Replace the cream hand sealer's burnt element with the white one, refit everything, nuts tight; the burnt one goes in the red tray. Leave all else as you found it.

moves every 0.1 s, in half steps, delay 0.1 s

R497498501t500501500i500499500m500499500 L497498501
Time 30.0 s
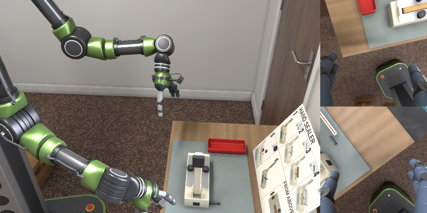C536 R494723397530595492438513423126t500425646i512574647m488574647e393651430 L504699515517599496459503409126t500575645i512426647m488426647e415640540

R495494509495502496500t500509500i500491500m500491500 L488494511502492494500
R489490522486504491500t500512500i500488500m500488500 L473486527507482485500
R480482538478506484500t500511500i500489500m500489500 L452478546510468476500
R470474549469508478500t500510499i500490499m500490499 L434470561511458466500
R460466559464510474500t500511500i500489500m500489500 L423464572509450459500
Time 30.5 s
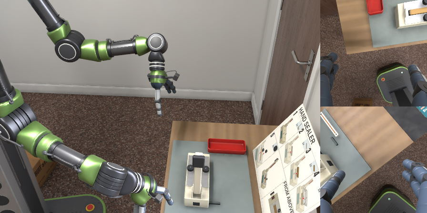C536 R492721401535592482436509423103t500439646i512559647m488559647e385651435 L499696520527596503472510405126t500575645i512426647m488426647e402646541

R455462563461510471500t500511500i500489500m500489500 L419462577508448454500
R448458565461510471500t500512500i500488500m500488500 L421460578507448452500
R441456565463508471500t500501500i500499500m500499500 L423462576505450451500
R434454563467508473500t500513500i500490500m500490500 L423462576502450448500
R429452559472506476500t500504500i500496500m500496500 L423462576501452446500
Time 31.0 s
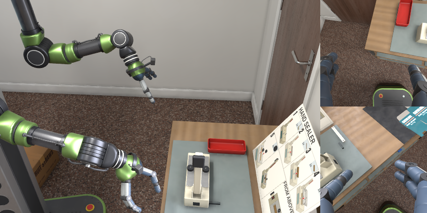C536 R482713413548577457432501427079t500452646i512547647m488547647e361648438 L484689536551584519510516402126t500575645i512426647m488426647e368651543

R429452553479504481500 L421462576497456444500
R434456544484502484500t500512498i500490499m500490499 L421462576495458444500
R444464532t500499500i500500499m500500499 L430466568496464448500
R457472522494500492500t500498500i500501500m500501500 L444474558496472455500
R473482512 L462482540498480468500
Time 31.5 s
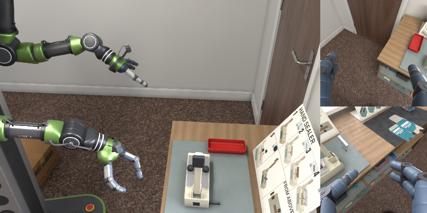C536 R470705421554567448431500428065t500459646i512541646m488541646e346642430 L471682550570563533540504408126t500575645i512426647m488426647e339645540

R486490506 L478492524
Ri500501500m500501500
hold
hold
hold
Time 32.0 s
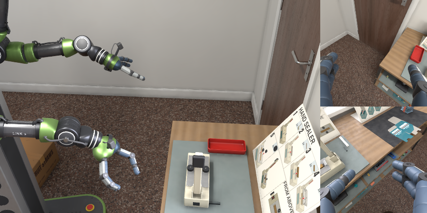C536 R468703422555566448431500428069t500456646i512543647m488543647e344641429 L468680553573557536544500410126t500575645i512426647m488426647e334643539

hold
B501499505
B505496516
B510493532
B515490548
B519488560
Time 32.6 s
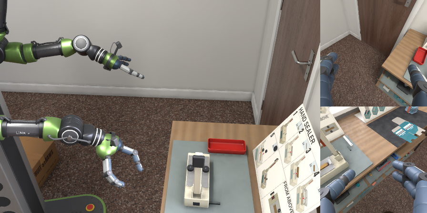C536 R472703426557565451434501425069t500456646i512543647m488543647e349641427 L466680557572557540548500413126t500575645i512426647m488426647e334643536

B521486568
B522485571
B522485571
B521486567
B518488558
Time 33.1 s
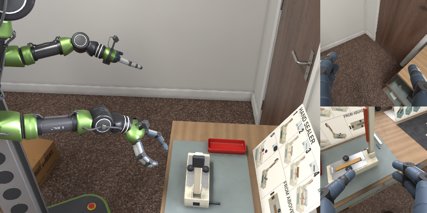C536 R498704453568566467456500410069t500456646i512543647m488543647e381641421 L458681577559557557570500428126t500575645i512426647m488426647e335643521

B514491545
B509494530
B504497514
hold
hold
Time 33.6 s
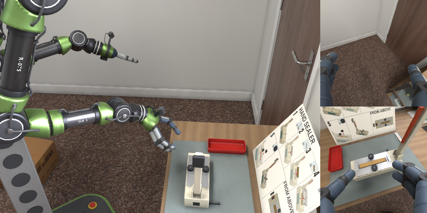C536 R507704467571566476467500405069t500456646i512543647m488543647e391641421 L453681586551558564578500437126t500575645i512426647m488426647e336643517

hold
hold
hold
R518516495493494508500t500503500i500497500m500497500
R535530490485484514500t500512500i500488500m500488500
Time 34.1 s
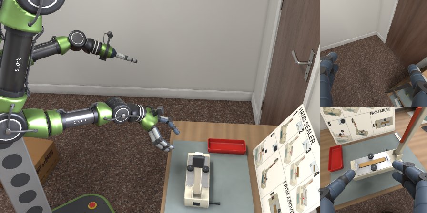C536 R507704467571566476467500405069t500456646i512543647m488543647e391641422 L452681586551557564578500437126t500575645i512426647m488426647e336643517

R554544488473468527500i500488500m500488500
R565552487463450538500t500512500i500488500m500488500
R570550491458436545500t500504499i500497499m500497499
R566546492456428551500t500517495i500487497m500487497
R557540491458422552500t500502500i500499500m500499500
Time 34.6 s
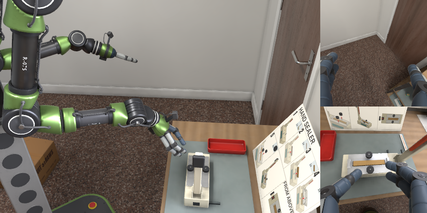C536 R517713464562575478495475403042t500470645i512530646m488530646e404648437 L452680586551557564578500437126t500575645i512426647m488426647e336643517

R552536489458420552500t500515496i500488498m500488498
R543532489463418551500t500495502i500502501m500502501
R540528487465416550500
R537526491468414549500
R535524490470412547500i500502501m500502501
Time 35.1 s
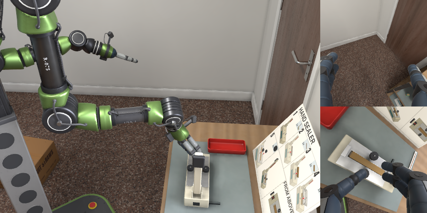C536 R527720463545588486555460427033t500475645i512525646m488525646e430651444 L452681586551557564578500437126t500575645i512426647m488426647e336643517

R532522491475412547500
R530520493479410546500
R530520493484408543500
R527518494487406542500
R525518493492406539500
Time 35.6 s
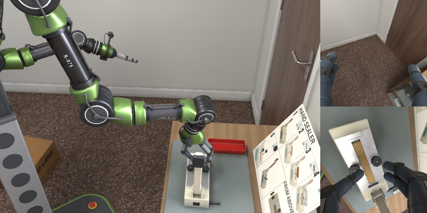C536 R533726461524597493595476480036t500473645i512526647m488526647e456647448 L452681586551557564578500437126t500575645i512426647m488426647e336643517

R525516495496406539500
R523514495500414534500
R518512495504428528500
R509506497503450518500
hold
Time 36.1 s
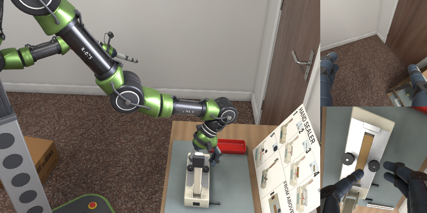C536 R538729460503600499593498536036t500473645i512526647m488526647e476638453 L452681586551557564578500437126t500575645i512426647m488426647e336643517

hold
hold
hold
R500500500500500500500
R500500500
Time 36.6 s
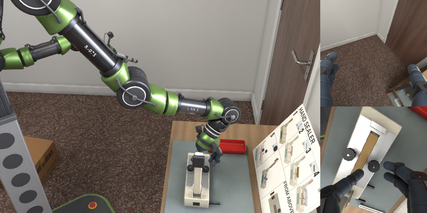C536 R538729460500600500590500544036t500473645i512526647m488526647e477637453 L452681586551557564578500437126t500575645i512426647m488426647e336643517

hold
R498498499
hold
hold
hold
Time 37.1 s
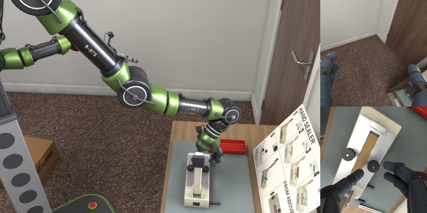C536 R538730460500600500590500544036t500473645i512526647m488526647e477637453 L452681586551557564578500437126t500575645i512426647m488426647e336643517

R496496501
hold
hold
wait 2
R496508499500492500500
R495518496500486500500
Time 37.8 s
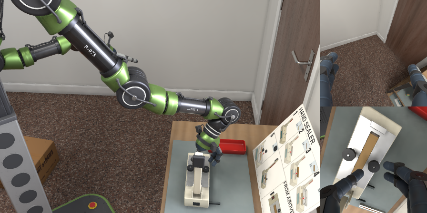C536 R537729460500600500590500544036t500473645i512526647m488526647e476637453 L452681586551557564578500437126t500575645i512426647m488426647e336643517

R494526498500486500500
R496526499
hold
hold
hold
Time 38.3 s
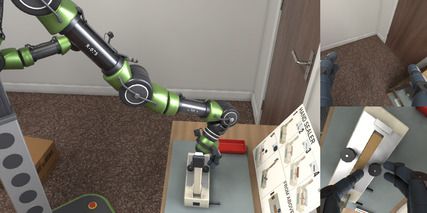C536 R537734460500600500587500550036t500473645i512526647m488526647e479636454 L452681586551557564578500437126t500575645i512426647m488426647e336643517

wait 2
R498500499t500508500i500491500m500491500
R498502499t500511500i500488500m500488500
Rt500506500i500495500m500495500
Rt500507498i500494498m500494498
R498500499500498500500t500514493i500488495m500488495
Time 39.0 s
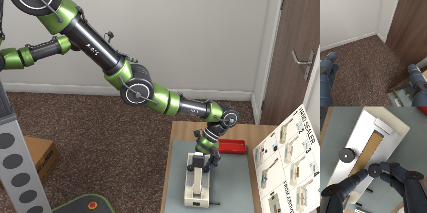C536 R537734460500600500587500550021t500481645i512519647m488519647e479636454 L452681586551557564578500437126t500575645i512426647m488426647e336643517

R498500499500494500500t500524488i500481492m500480492
R498498499500482500500t500524488i500480492m500480492
R498498499500466500500i500480492m500479492
R498498499500446500500
R498498499500428500500
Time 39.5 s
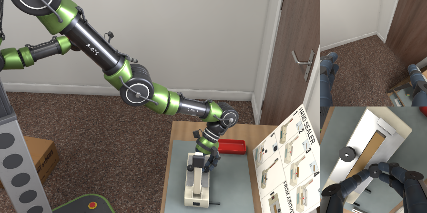C536 R537735460500600500583500556015t500484643i512516646m488516646e478636454 L452681586551557564578500437126t500575645i512426647m488426647e336643517

R498498499501406498500
R498498499499386497500
R498498499499370497500
R498498499498362499500
R498498499498360499500
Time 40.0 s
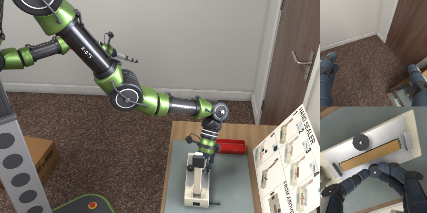C536 R538735460500600501525499597015t500484643i512516646m488516646e465643454 L452681586551557564578500437126t500575645i512426647m488426647e336643517

R497498501498360499500
R497498501498360499500
R496498501498360499500
R496498501499360497500
R496498501501360498500
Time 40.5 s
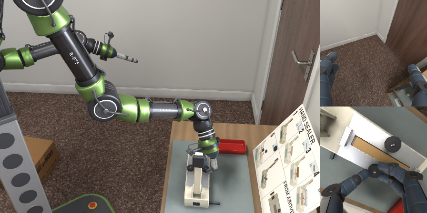C536 R538734460499600500436499577015t500484643i512516646m488516646e448649450 L452681586551557564578500437126t500575645i512426647m488426647e336643517

R494498500501368498500
R494498498501378498500
R496498499501402496500
R496498499501436496500
hold
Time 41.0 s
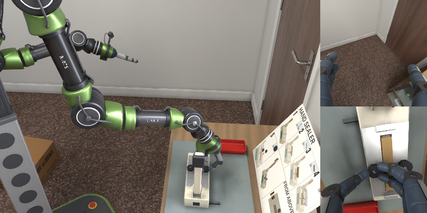C536 R538734461499600499400499506015t500483643i512515646m488516646e440650446 L452681586551557564578500437126t500575645i512426647m488426647e336643517

hold
hold
hold
hold
R497498497500506500500t500513495i500489496m500489496
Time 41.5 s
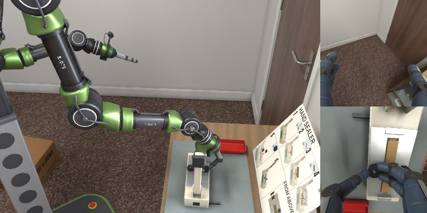C536 R538734461500600500400500496015t500484643i512515646m488516646e440650446 L452681586551557564578500437126t500575645i512426647m488426647e336643517

R494496498500514500500t500501500i500499500m500499500
R494496498501542503500t500498500i500501500m500501500
R494498498502570501500t500498500i500502500m500502500
R496498499502598501500
R498500499500622500500
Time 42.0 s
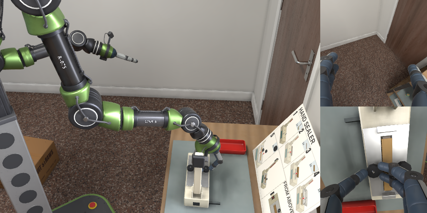C536 R537734460499600500403499526021t500480644i512517646m488518647e441650446 L452681586551557564578500437126t500575645i512426647m488426647e336643517

R499500497500642500500
R499498497498656499500
R499498496498660499500t500502499
R501496498496662499500t500503499
R499496497498662499500
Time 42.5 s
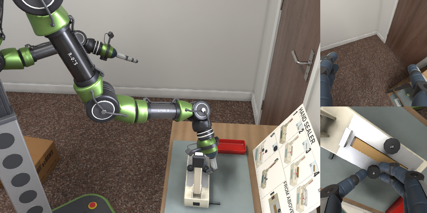C536 R537734460500600501470499595021t500480644i512518646m488519647e455647452 L452681586551557564578500437126t500575645i512426647m488426647e336643517

R498496499497662501500
R498496499497662501500m500499499
R498496499499662502500
R498494499499652502500
R496494499501610503500
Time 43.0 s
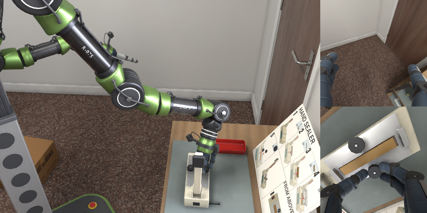C536 R537734460502600500570499571020t500481643i512518646m488519646e474638455 L452681586551557564578500437126t500575645i512426647m488426647e336643517

Ri500500499
R498496499501526503500i500499499
hold
hold
Rm500498500
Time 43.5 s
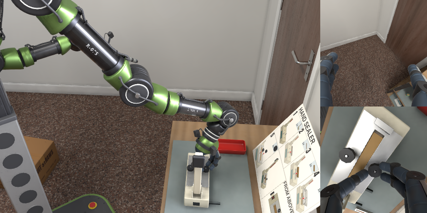C536 R537734460500600499587500550020t500482643i512519646m488519646e479636454 L452681586551557564578500437126t500575645i512426647m488426647e336643517

R498498499t500500502i500501500m500501500
R498498499500498500500i500502501
R498498499500494500500t500498501i500499500m500499500
R498498499500490500500t500502499i500496499m500495499
R497498501500476500500t500507497i500491498m500491498
R498498499501436498500
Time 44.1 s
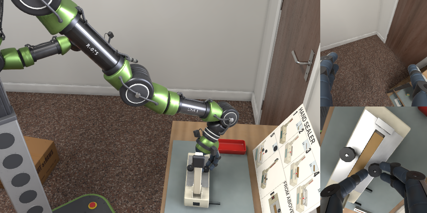C536 R537734460500600500585500552020t500481644i512519646m488518646e479636454 L452681586551557564578500437126t500575645i512426647m488426647e336643517

R498500499501394498500t500507498m500493498
R498500499500364500500t500507498i500493498m500493498
R498498499498348499500t500508498i500492498
R496498499498342499500t500509497m500493498
R496500499498340499500
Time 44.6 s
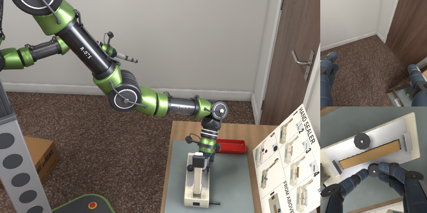C536 R538734460500600501517499599017t500482644i512517646m488516646e465643454 L452681586551557564578500437126t500575645i512426647m488426647e336643517

R496500499498340499500
R496500499496340499500
R496500501499340497500
R496500501499346497500
R496500499499358496500
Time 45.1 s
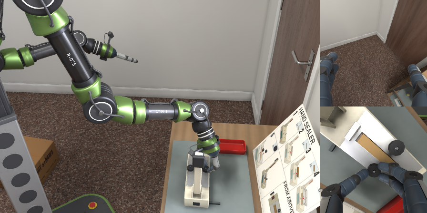C536 R538734460498600501422498562017t500482644i512516646m488516646e447649449 L452681586551557564578500437126t500575645i512426647m488426647e336643517

R496500499499374496500
R497500497499390496500
R497500497499424496500
R497500497501456496500
hold
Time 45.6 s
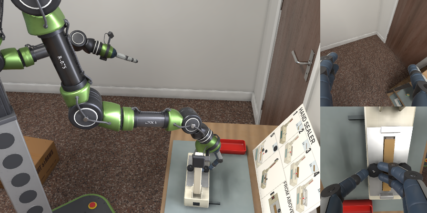C536 R538734461500600499400500502017t500482644i512516646m488516646e440650446 L452681586551557564578500437126t500575645i512426647m488426647e336643517

hold
Rt500506499i500496499m500496499
Rt500503500i500499499m500499500
Rt500502500
R497500497500504500500t500501500i500499500m500499500
R497502497499514502500t500500499i500500501m500500499
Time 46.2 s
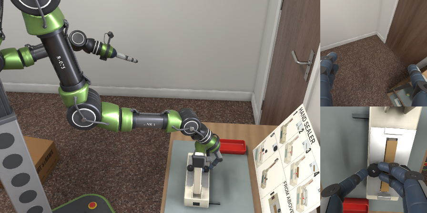C536 R538734460501600500400501497019t500481645i512517646m488517647e439651446 L452681586551557564578500437126t500575645i512426647m488426647e336643517

R496502499501540503500t500499499i500502500m500502499
R496502499501570503500
R498500499500598500500t500499500m500501500
R498498499500622500500
R501498498499642497500t500501500
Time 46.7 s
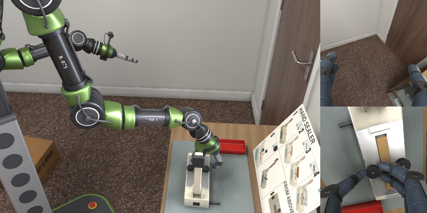C536 R537734460498600501409498541023t500478645i512518646m488518646e443650447 L452681586551557564578500437126t500575645i512426647m488426647e336643517

R501496498499654497500
R501496498497660497500t500502499
R501494498496662499500t500502499
R501496498498662499500
R499496497499662502500
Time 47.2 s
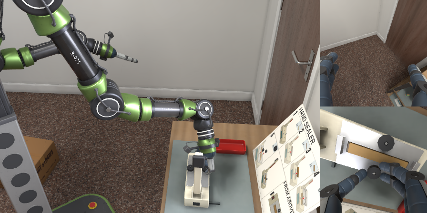C536 R537734460501600501491499600022t500479644i512518646m488519646e459645453 L452681586551557564578500437126t500575645i512426647m488426647e336643517

R498496499499662502500
R498496499499662502500
R496494499501652504500t500501500
R496494499501610504500
hold
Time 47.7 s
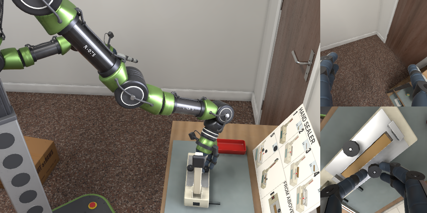C536 R537734460501600499580500559021t500480644i512519646m488519646e477637454 L452681586551557564578500437126t500575645i512426647m488426647e336643517

R496496501501526503500
hold
Ri500499500
hold
Rt500501501i500501500m500501500
hold
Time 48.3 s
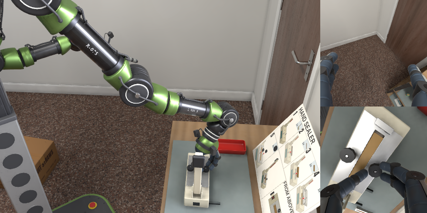C536 R537734460500600500587500550022t500481644i512520646m488520646e478636454 L452681586551557564578500437126t500575645i512426647m488426647e336643517

R498498499500496500500t500501501
R498498499500490500500t500498501i500499500
R500500500500476500500t500502499i500496499m500497499
R500500500501436498500t500506497i500493498m500494498
R500500500501394498500t500510496i500491497m500491497
R498498499500362500500t500507498i500494498m500495499
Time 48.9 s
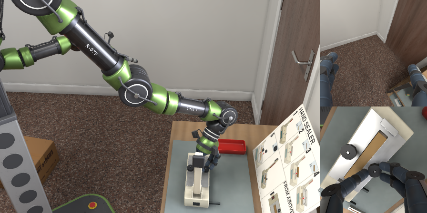C536 R537734460500600500570500571017t500483644i512518646m488517645e475638455 L452681586551557564578500437126t500575645i512426647m488426647e336643517

R498498499498348499500t500507498i500493498m500495499
R498498499498342499500t500508498m500494499
R498498499498340499500t500508497
R496498501498340499500t500509497i500493498
R496498501499340497500m500494498
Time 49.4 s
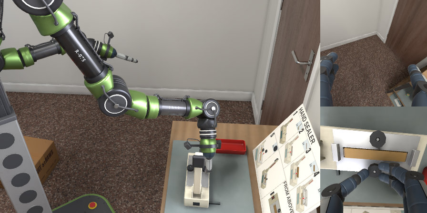C536 R538734460499600501474499597017t500483644i512517646m488516646e457646453 L452681586551557564578500437126t500575645i512426647m488426647e336643517

R496498501499342497500
R496498501499346497500
R496498499499360496500
R496500499499374496500
R496500499499392496500
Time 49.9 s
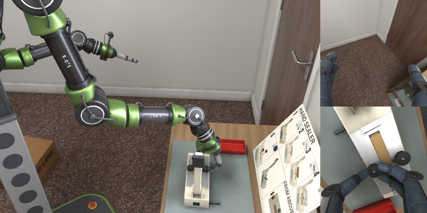C536 R538734460498600500405498530016t500482644i512516646m488516646e442650447 L452681586551557564578500437126t500575645i512426647m488426647e336643517

R496500499501424496500
R497500497501456496500
hold
hold
hold
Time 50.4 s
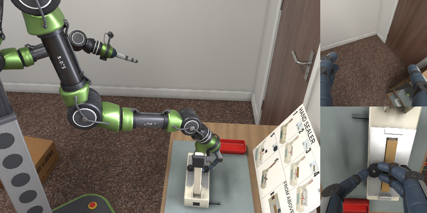C536 R538734461500600499400500497016t500483644i512516646m488516646e440650446 L452681586551557564578500437126t500575645i512426647m488426647e336643517

hold
R498498499500500500500
hold
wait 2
R497500497502506501500t500508497i500495499
R497500497502514501500t500503499i500498499m500498499
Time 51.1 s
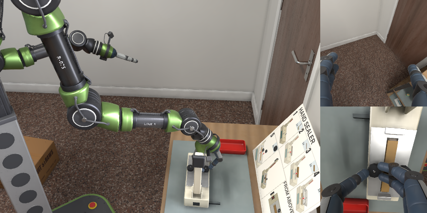C536 R538734461501600499400501496016t500483644i512516646m488516646e439650446 L452681586551557564578500437126t500575645i512426647m488426647e336643517

R495500496501542503500t500499500i500501500m500501500
R495500496501570503500t500498500i500502500m500502500
R495500496502598501500
R497500497500624500500
R499500497498642499500i500501500
